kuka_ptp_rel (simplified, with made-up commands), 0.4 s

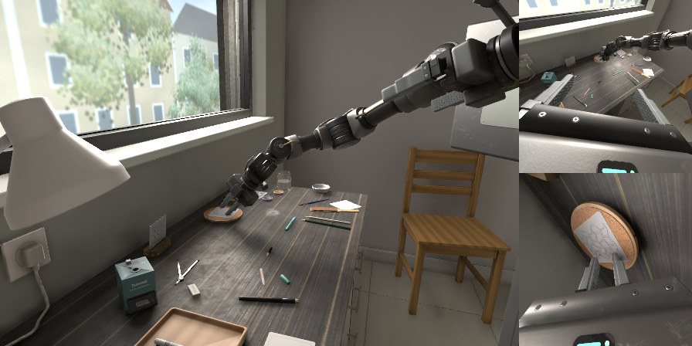R joints 23 56 -28 72 -31 -38 18, 581 -642 44, 55 -33 -77, -44 67 -60, 24. L joints 124 30 -122 144 0 -24 -79, 378 -23 440, 22 -88 -41, -97 -18 -15, 110. Torso joints 766. Camera 770 412 461, -27 -93 -26, -96 28 -1

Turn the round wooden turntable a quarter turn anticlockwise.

R: PTP_REL {A1 -0.22, A2 -0.09, A3 -0.11, A4 -0.02, A5 0.38, A6 0.05, A7 -0.10}
